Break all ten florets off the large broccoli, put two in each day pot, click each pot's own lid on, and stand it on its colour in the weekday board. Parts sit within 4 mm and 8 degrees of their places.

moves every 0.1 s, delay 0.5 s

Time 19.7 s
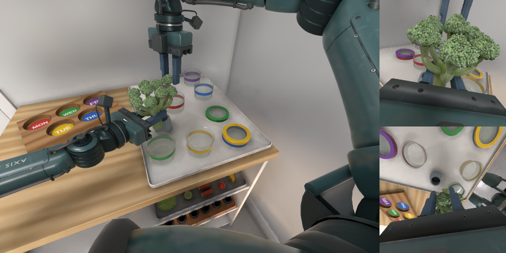C544 R488553354497600492580498440031e555502321 L480573344561510579579500439033e389556254 E479543

R501541524510475498500
R501542524511476499500
R500542524511476500500e507515507
R499541524510476500500
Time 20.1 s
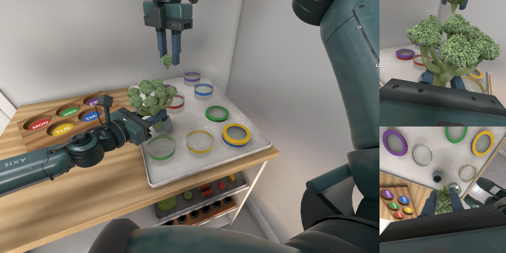C543 R488542357499600495585498448031e551500320 L480573344561510579579500439033e389556254 E479543

R499539523509477501500
R499536521509479501500
R500528517507484501500
R499519511505489501500
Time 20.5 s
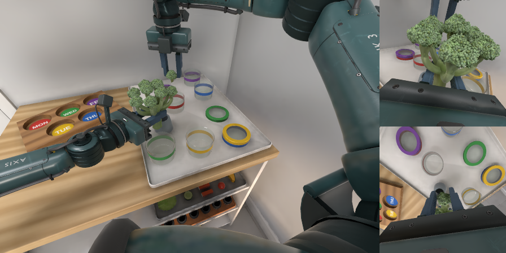C544 R488556367503600508598499480031e551506323 L480573344561510579579500439033e389556254 E479543

R500509506503494501500
hold
hold
hold
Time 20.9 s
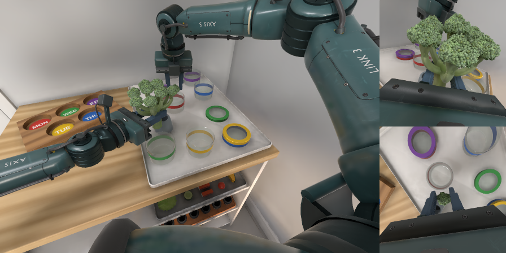C544 R488575377496597522599500517031e554514326 L480573344561510579579500439033e389556254 E479543

hold
R496503508
R493508515
R492516515
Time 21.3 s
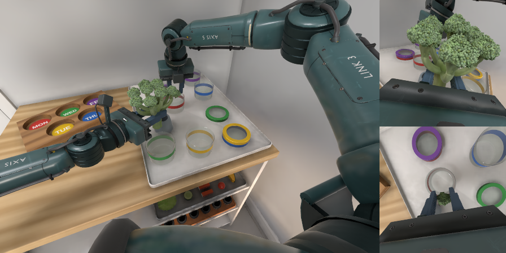C544 R487580381492596526596500528031e555517327 L480573344561510579579500439033e389556254 E479543

R495520511
R498524506
R499525502
R500522500500500499500
R500517499
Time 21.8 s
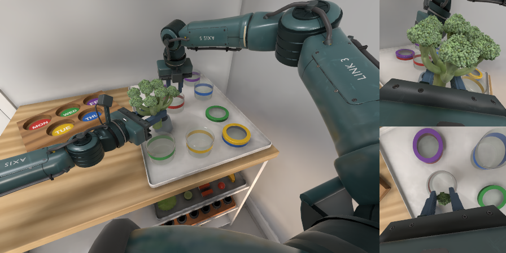C543 R486581384492596526596500528031e552518327 L480573344561510579579500439033e389556254 E479543

R500510499
hold
hold
hold
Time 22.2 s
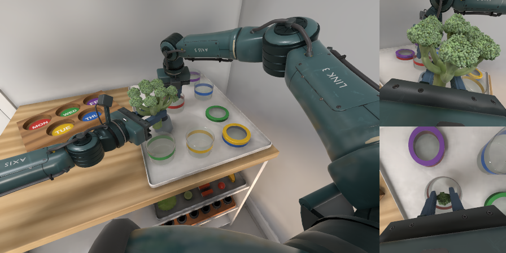C544 R484591387492596526596501528031e548524328 L480573344561510579579500439033e389556254 E479543

hold
R500500500500500500510
hold
hold
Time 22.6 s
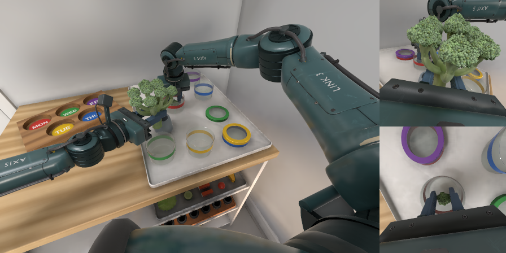C544 R484595386493596526596500528031e548526329 L480573344561510579579500439033e389556254 E479543

hold
R500497500
R500485500
R500471499500501500500
R498458492499504500500
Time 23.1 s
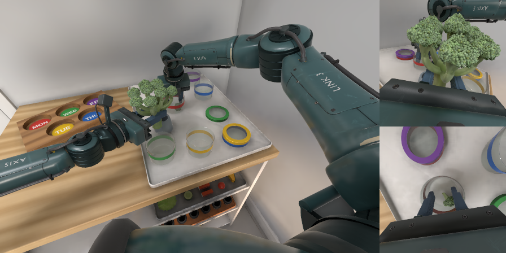C544 R484595386493596526596500528041e548526329 L480573344561510579579500439033e389556254 E479543

R495452483497508500500
R492450474495512500500e496469492
R490452468494514499500
R489453466493515499500
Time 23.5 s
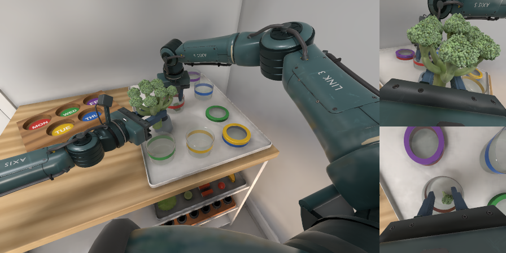C544 R484591386493596526596500528041e548525328 L480573344561510579579500439033e389556254 E479543

R489454465493515499500
R490455464493516499500
R489456463493517499500
R487461459492519500500
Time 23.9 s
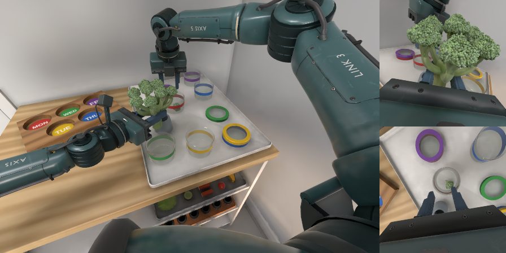C544 R482572378496597523599500515041e548515326 L480573344561510579579500439033e389556254 E479543

R485467454491520501500
R483476448490522502500
R482484446490524503500
R482495447491524504500e501488492
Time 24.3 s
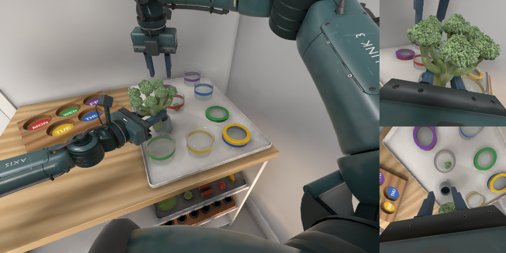C544 R479556366501599515600500495041e545505322 L480573344561510579579500439033e389556254 E479543

R484504452492522504500e503491494
R490514468494514502500e503498499
R495519486496507501500
R498515497
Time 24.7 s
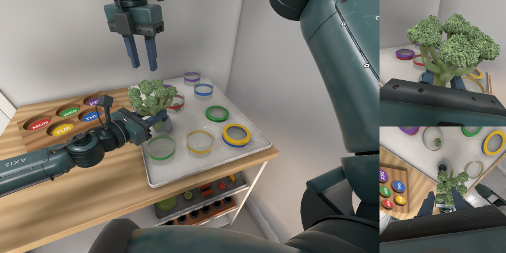C544 R473541344502600502593498463041e541497317 L480573344561510579579500439033e389556254 E479543

hold
hold
hold
hold
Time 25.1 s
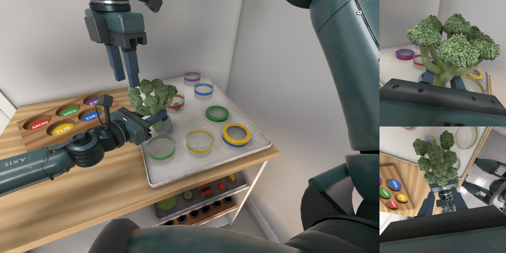C543 R468542328498600493581497441041e542493315 L480573344561510579579500439033e389556254 E479543

R500509500
R500518500501500501500
R500522500
R500519499500500501500
R499517499
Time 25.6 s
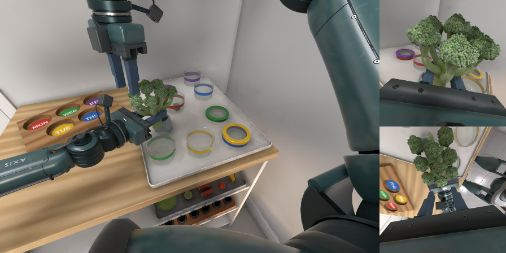C544 R467546327498600492580497440041e542495316 L480573344561510579579500439033e389556254 E479543

R499515499
R500509499
R500503499
hold
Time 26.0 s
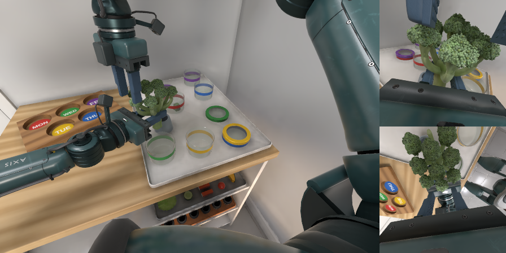C544 R467552327497600492580498440041e543496317 L480573344561510579579500439033e389556254 E479543

R500500500500500500480
hold
hold
hold
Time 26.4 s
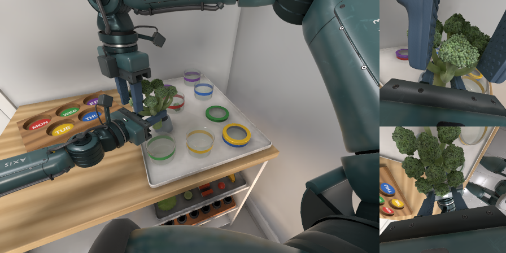C544 R467558327497600492580498440041e543499318 L480573344561510579579500439033e389556254 E479543

hold
hold
R500494500
R500486501
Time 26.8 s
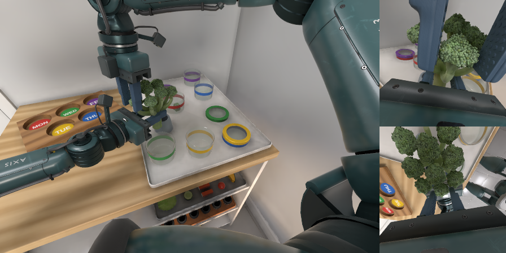C544 R467558327497600492580498440032e543499318 L480573344561510579579500439033e389556254 E479543

R500475501
R501467501
R503459505501497499500
R506456512502494499500
R511471528505486498500
R517491544508479496500
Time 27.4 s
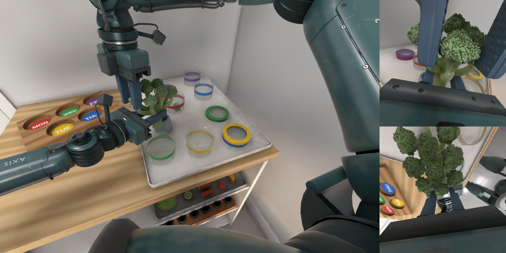C544 R467556327496600492580498440032e543498318 L480573344561511579579500439033e389556254 E479543

R520508552510475496500
R520514553511475496500
R519522550511476498500
R517530547510478499500
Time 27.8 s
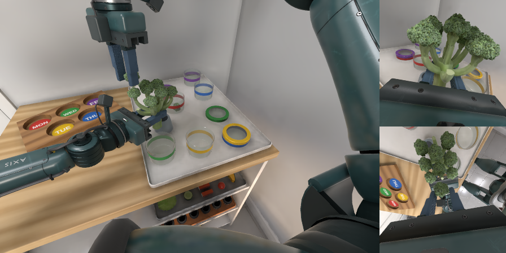C543 R468540329497600493582498443032e542493315 L480573344561510579579500439033e389556254 E479543

R515538542509480500500
R513542537508482500500
R511544533508483500500e514519510
R511546531507484501500e513519509
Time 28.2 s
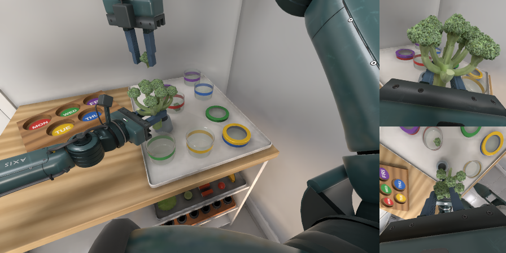C544 R474539346502600503595499468032e542496317 L480573344561510579579500439033e389556254 E479543

R510545529506486501500e512522509
R509544526505488501500
R506535519504491501500
R504524512503494501500
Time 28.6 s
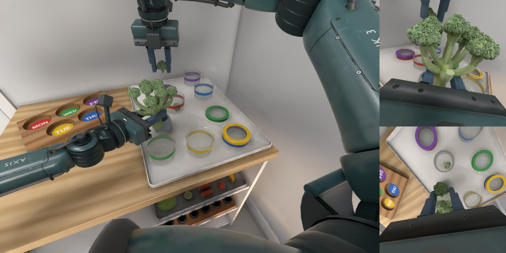C544 R481554367500599517600500502032e548504322 L480573344561510579579500439033e389556254 E479543

R502511505
hold
R500500500
hold
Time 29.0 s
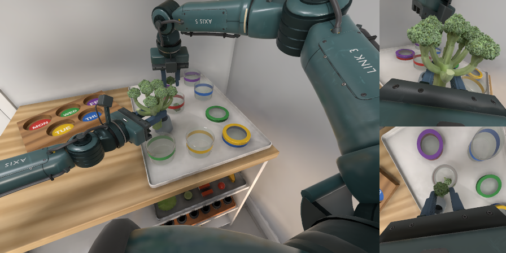C544 R485573379494597524597500523032e552514326 L480573344561510579579500439033e389556254 E479543

hold
hold
R498507508
R496515516
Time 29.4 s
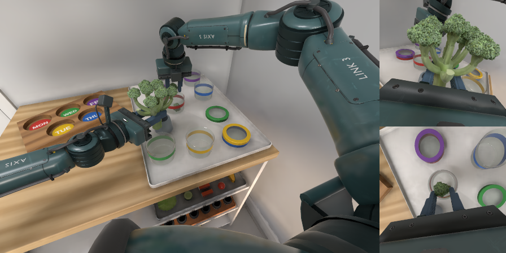C544 R486579382492596526596500528032e553517327 L480574344561510579579500439033e389556254 E479543

R496525514501500499500
R498529506
R500528500
R501523500
R501514500
hold
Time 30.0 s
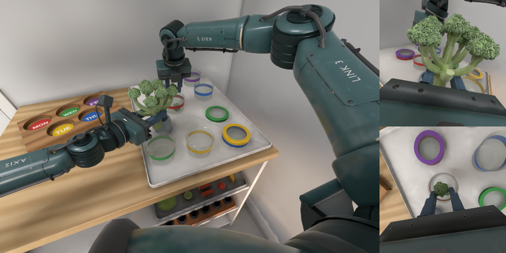C543 R485581384492596526596500528032e550520328 L480573344561510579579500439033e389556254 E479543

hold
hold
hold
hold
